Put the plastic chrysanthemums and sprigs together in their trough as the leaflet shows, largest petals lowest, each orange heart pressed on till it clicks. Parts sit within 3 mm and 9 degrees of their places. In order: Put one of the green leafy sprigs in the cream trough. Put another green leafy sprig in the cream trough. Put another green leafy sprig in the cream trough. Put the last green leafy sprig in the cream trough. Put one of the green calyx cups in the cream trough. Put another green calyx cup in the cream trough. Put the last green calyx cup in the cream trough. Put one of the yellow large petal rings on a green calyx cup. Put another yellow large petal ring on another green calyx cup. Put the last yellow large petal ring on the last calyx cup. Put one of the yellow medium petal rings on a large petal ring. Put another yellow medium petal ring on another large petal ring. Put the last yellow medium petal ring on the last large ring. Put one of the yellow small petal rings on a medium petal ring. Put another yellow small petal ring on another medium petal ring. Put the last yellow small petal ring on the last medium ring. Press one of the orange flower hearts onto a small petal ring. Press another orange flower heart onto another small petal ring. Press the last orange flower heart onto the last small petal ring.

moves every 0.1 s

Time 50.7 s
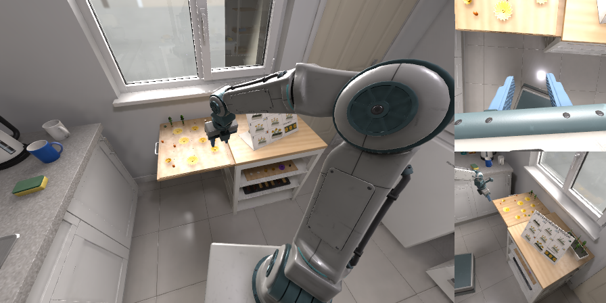C545 R494616377488595528592500540048e553528298 E503546

R502500501
hold
hold
hold
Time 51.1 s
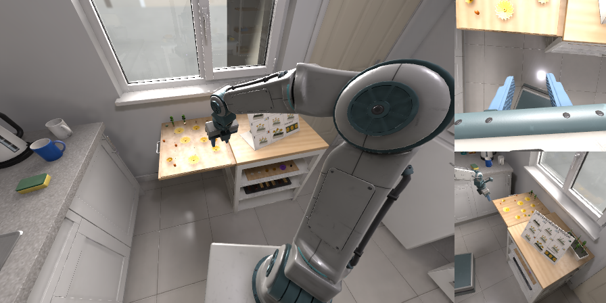C545 R494616378488595527592500540048e553528298 E503546

B500500500
B503500501
B510500504
B519500508
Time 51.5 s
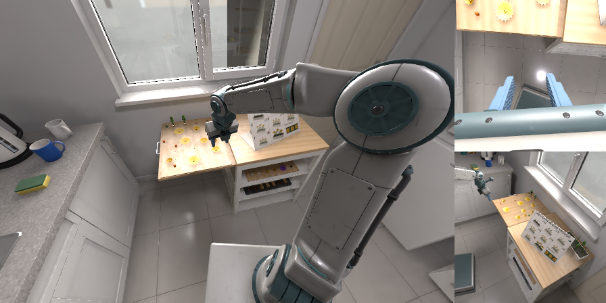C545 R494616378488595528592500540048e553528297 E503546

B529500513
B539501517
B548501520
B555501521
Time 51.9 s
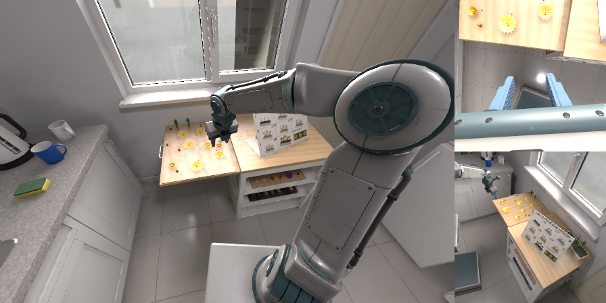C545 R494616378488595528592500540048e553528298 E503546

B561501522
B565502525
B569502526
B571502526
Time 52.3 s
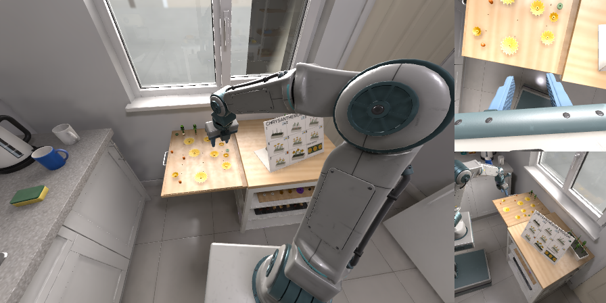C545 R494616378488595527592500540048e553528294 E503546

B572502525
B570502526
B568502524
B564502522
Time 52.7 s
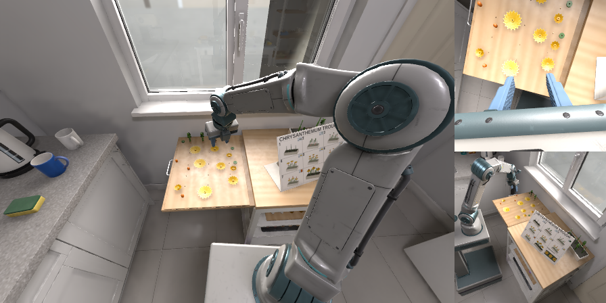C545 R494616378488595527592500540048e553528294 E503546

B560501520
B553501518
B545501516
B537501514
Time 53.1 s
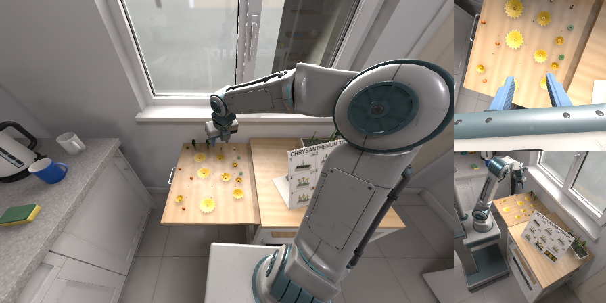C545 R494616378488595527592500540048e553528295 E503546

B528501509
B518501505
hold
hold
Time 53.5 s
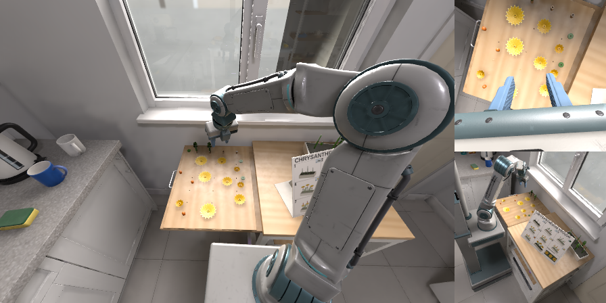C545 R494616378488595527592500540048e553528298 E503546

hold
hold
hold
R498504507 B500500500
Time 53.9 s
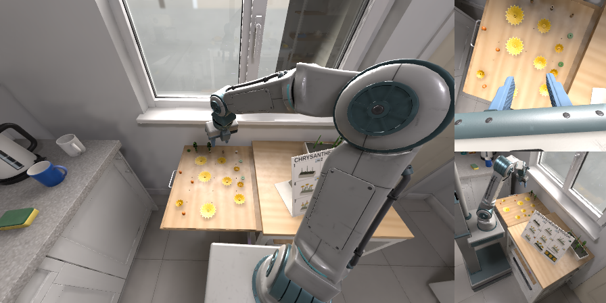C545 R494616378488595527592500540048e553528298 E503546

R495510516
R491518527
R489524535501500501500
R486528543
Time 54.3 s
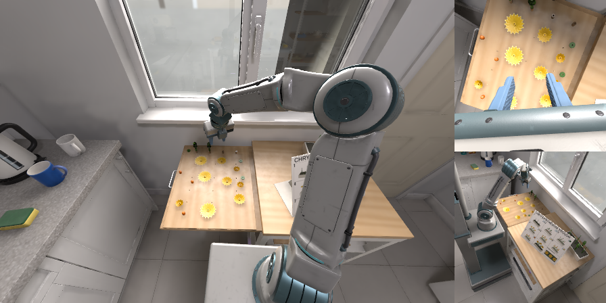C545 R490625390488595528592500540048e553534311 E503546

R484532549
R483534552502499500500
R483535552
R483534552502500501500e485544545
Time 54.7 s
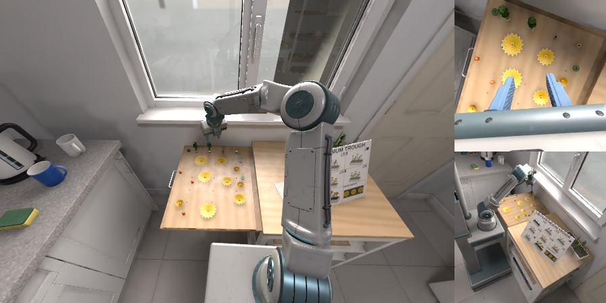C545 R483639411488595529592500540048e548549332 E503546

R483535552502500501500
R483537552
R483537551502499501500
R484539548
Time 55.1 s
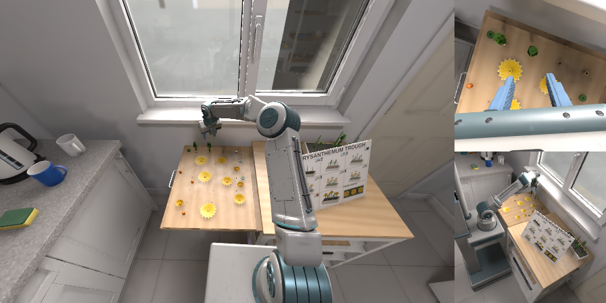C545 R476655432487595530591500541048e539569348 E503546

R486540543502500501500
R489539532
R493536521
R498529511
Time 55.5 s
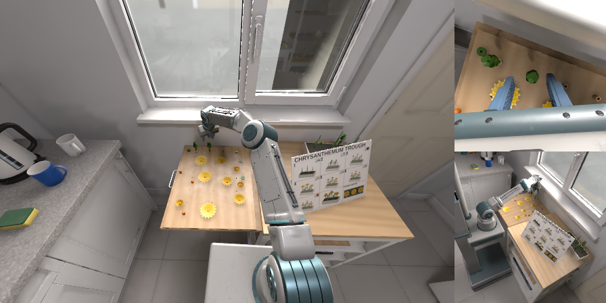C545 R472670443487594530591500540048e530589356 E503546

R500520504
R500510500
hold
hold
hold
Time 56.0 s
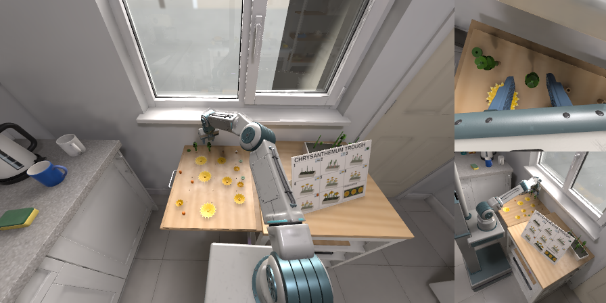C545 R472675444486594531591500540048e529593357 E503546

R501511502501500500500
R501522502e502515504
R501526501e502518505
R501520501e499513503
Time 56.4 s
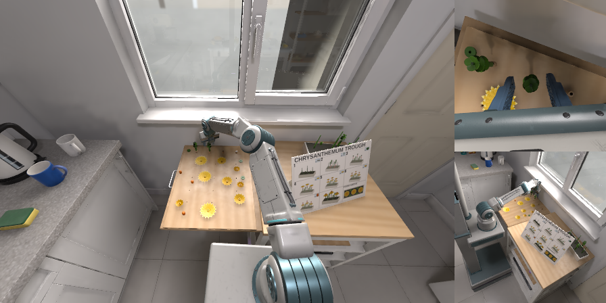C545 R472683444486594531592500540048e529598358 E503546

R500513500
R499507500
hold
hold
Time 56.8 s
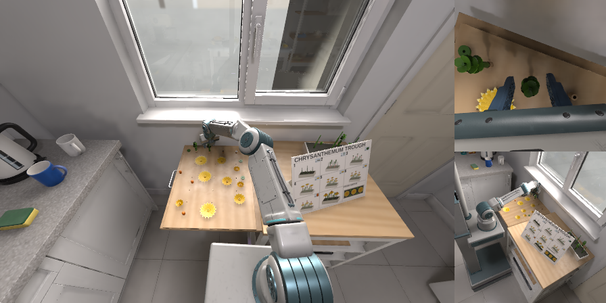C545 R472686444486594532591500540048e528600358 E503546

R500500500500500500460
R500500500500500500460
R500500500500500500464
hold
hold
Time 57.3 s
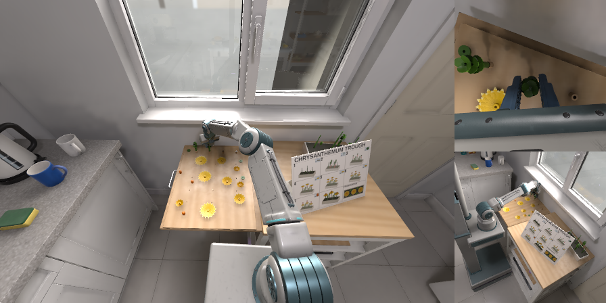C545 R472686445486594532591500540026e528600358 E503546

hold
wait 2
R501490499
R502479499
R507466500500501500500
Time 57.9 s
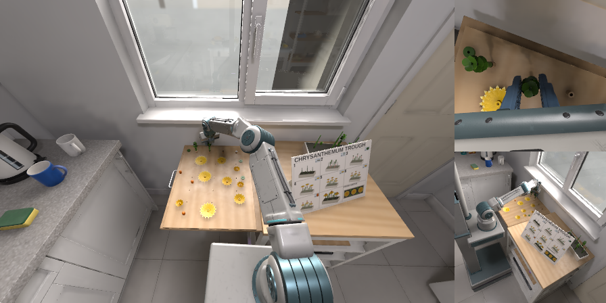C545 R473680444486594532592500540026e529597358 E503546

R516460501500503500500
R532457503501506500500
R547459504501509501500
R556463505501511501500
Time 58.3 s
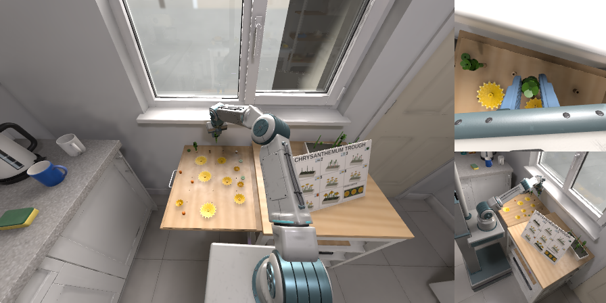C545 R487663446489593535595500531026e537584355 E503546

R560468505501512501500e535474490
R561471505501512500500e534477489
R563472505501512500500e531479488
R563474505501512500500e528482487
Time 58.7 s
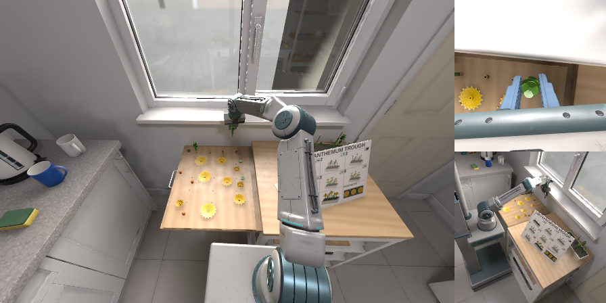C545 R513651448495592538599500514025e551573350 E503546

R564477504502513500500e527484487
R565479504502513500500
R565480503502513500500
R566483502501513500500
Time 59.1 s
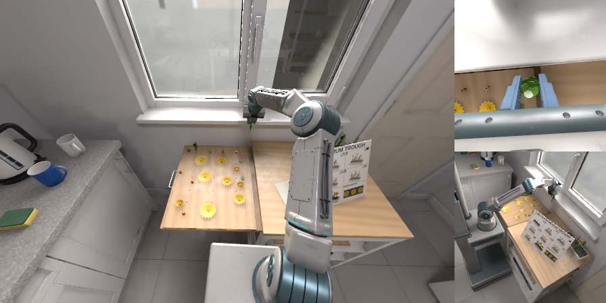C545 R540642450502591541600500495025e562567344 E503546

R566484502501513499500
R567487502501513499500e523500492
R567489501502513500500
R569492499502513500500
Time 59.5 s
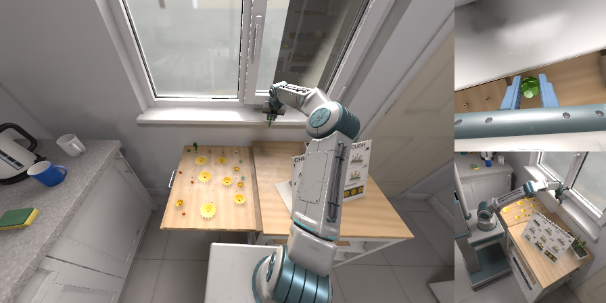C545 R569637451510591541597500476025e571566340 E503546

R568493498501513499500
R567496498501513499500
R568498498501513499500
R569499496501512499500
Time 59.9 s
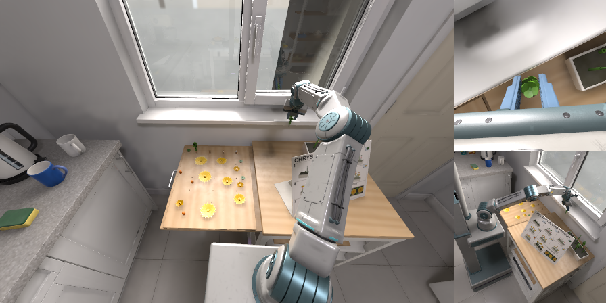C545 R597635450518590540591500459025e579569339 E503546

R568501496501512500500e521520500
R568503495501513500500
R568506492501513499500
R565509487500513499500
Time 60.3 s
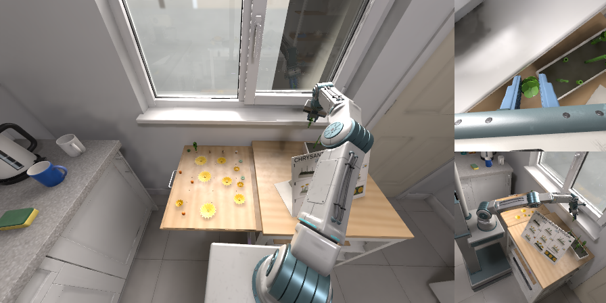C545 R626637447526589537582500443025e587578340 E503546

R562513481499513501500
R553520473498513502500
R542525466497513503500
R526525462496512503500
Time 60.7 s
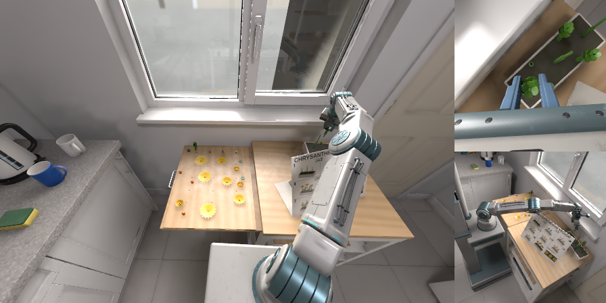C545 R645645437529591530571500430025e595584338 E503546

R514524464496510504500e517488481
R507519471497507503500
R504514480498504503500
R501507490
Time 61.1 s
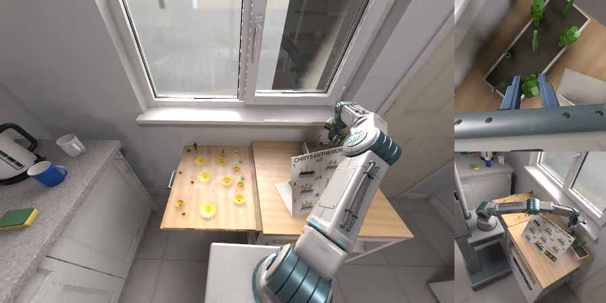C545 R650654425527594522563501422025e600580332 E503546

R499503496499501501500
hold
hold
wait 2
R500500501
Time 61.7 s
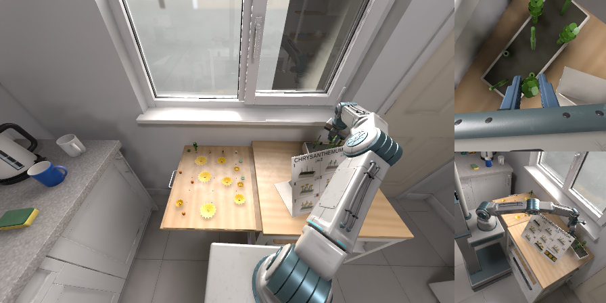C545 R649654424527594522562500422025e600580331 E503546

hold
hold
hold
R501506500
R503511499
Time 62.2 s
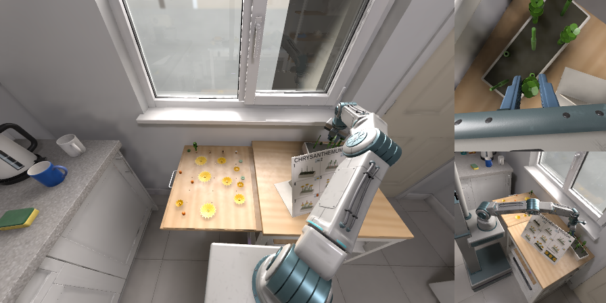C545 R650655424527594522563500422025e600581332 E503546

R502513499
R501511500
hold
R500502500
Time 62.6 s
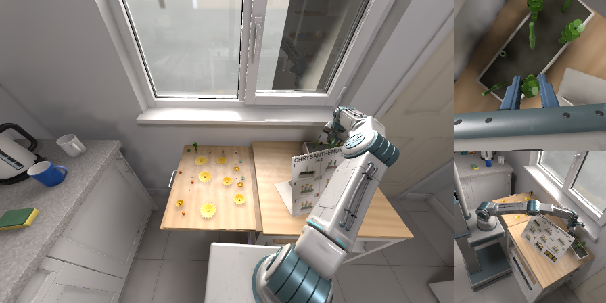C545 R650659424527594522563500422025e601583332 E503546

hold
R500500500
hold
hold
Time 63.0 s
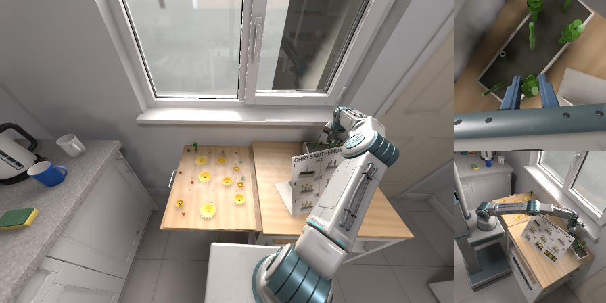C545 R650659424527594522563500422025e601583332 E503546

hold
R500502500
R500505501
R501506501
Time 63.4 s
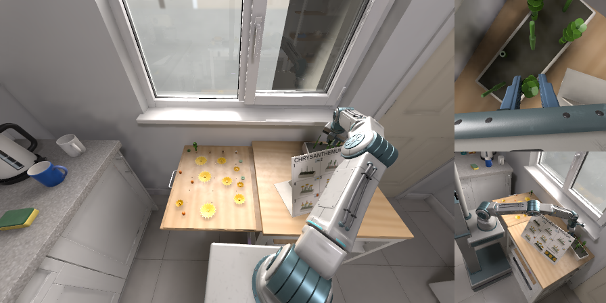C545 R650661424527594522563500422025e601583333 E503546

R501505501
R502504501
R502503502
hold
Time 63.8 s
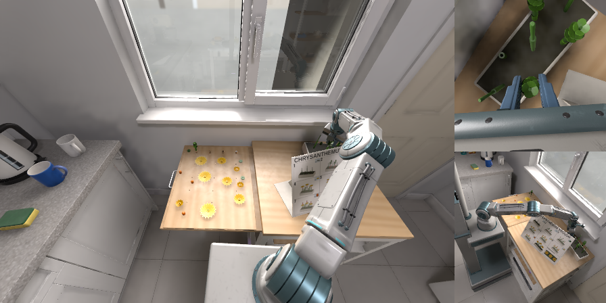C545 R651662425527594522562500422025e601585333 E503546

R500501500
R500503500
R500505500
R500506500
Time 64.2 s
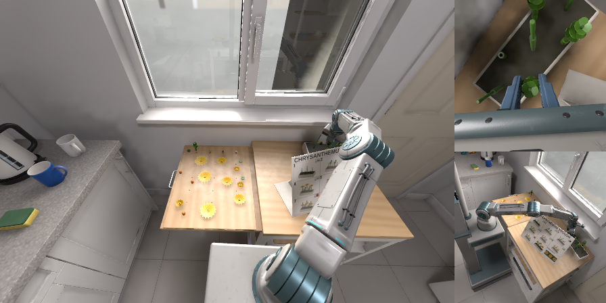C545 R651664425527594522563500422025e601586334 E503546

R500506500
R500506500
R500505500
R499505500500500500516
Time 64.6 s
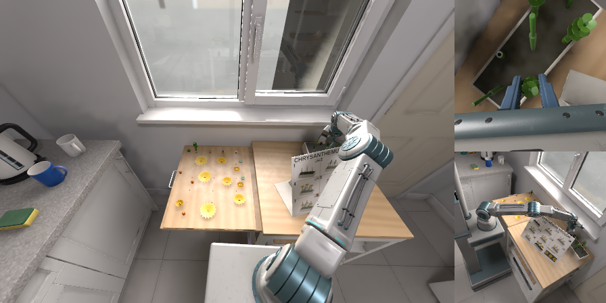C545 R651666425527594522563500422025e601587334 E503546

hold
R500501500
hold
hold
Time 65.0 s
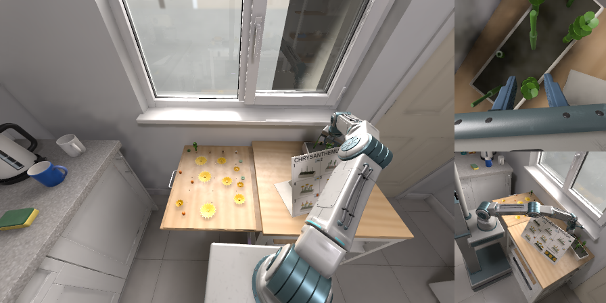C545 R651667425527594522563500422041e601587334 E503546

hold
hold
R500490500
R500478500
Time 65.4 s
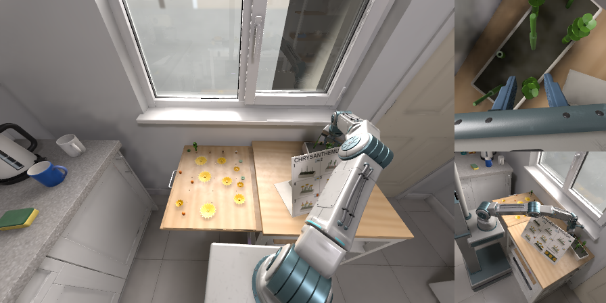C545 R651664425527594522563500422041e601587334 E503546

R498465500
R493461500500499500500
R480464502500497499500
R464474503501494499507e489470491
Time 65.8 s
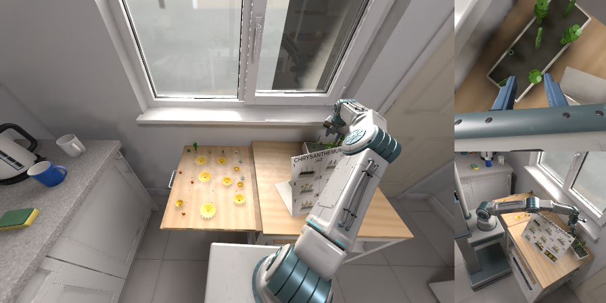C545 R645649426527594523565500424041e598578332 E503546

R448484506501492499500e485468490
R438492506501491499500e481469493
R432497508501490498500e476471496
R431501507502490498500
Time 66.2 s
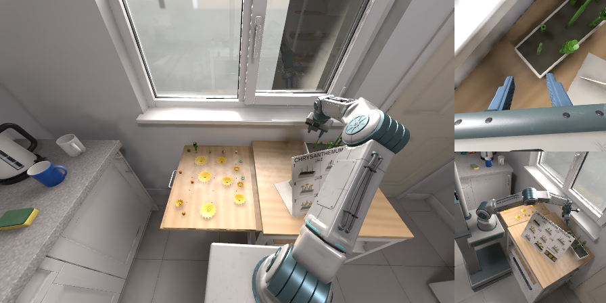C545 R619646428526592528575500433048e591565329 E503546

R432502507502490499500
R432502507502489499500
R432502508502489499500
R432503508502490499500e475491506
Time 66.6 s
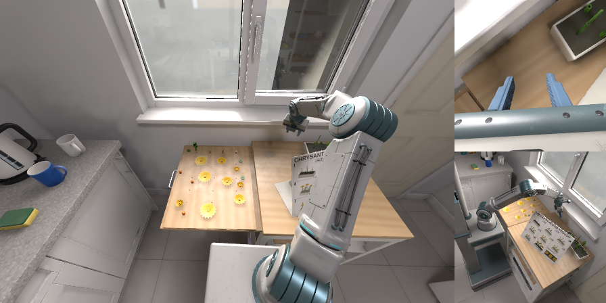C545 R590647431523591535584500446048e579557330 E503546

R432504508502490499500e476494507
R432505508502490499500e474496508
R431504508502490499500e472497509
R431505507502490499500
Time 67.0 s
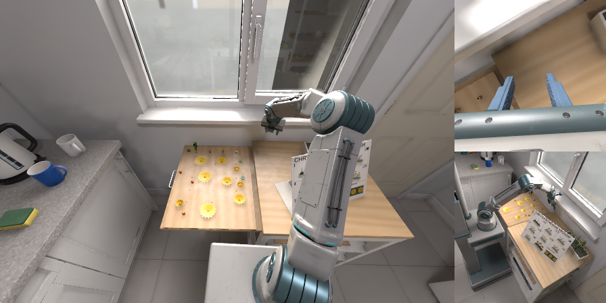C545 R565648434519589540590500457048e568555333 E503546

R432505507502489499500
R432506508502489499500
R431506508502490500500e472507512
R431506508502490500500e473509512
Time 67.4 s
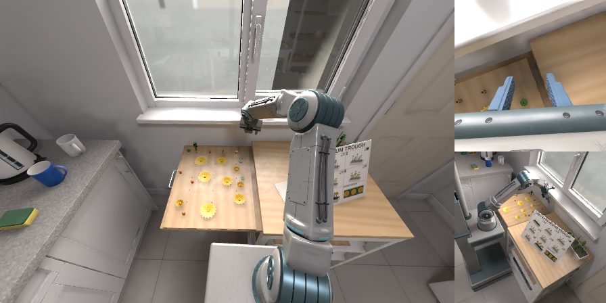C545 R533651437513588546596500472048e555556338 E503546

R432506507502490500500e471511512
R432507507503489499500e469512512
R431508508503489499500e468515513
R431508508503490500500e468518513
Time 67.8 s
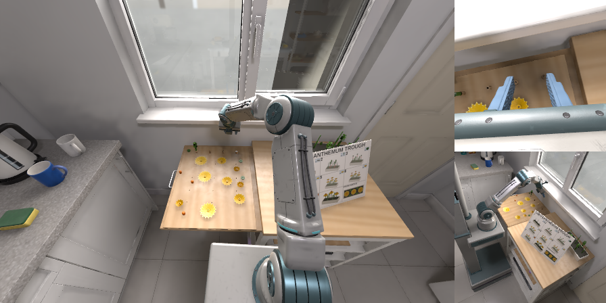C545 R504654440507586550599499488048e542562343 E503546

R431508508503490500500
R431508507503489500500
R431509507502489500500
R432511507502490500500
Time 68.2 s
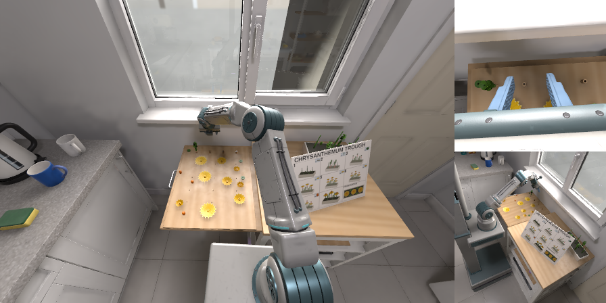C545 R475658443499585553600500502048e528571348 E503546

R434515507503490501500
R438519507503491501500
R452525505502493500500e473538506
R468529504502495500500
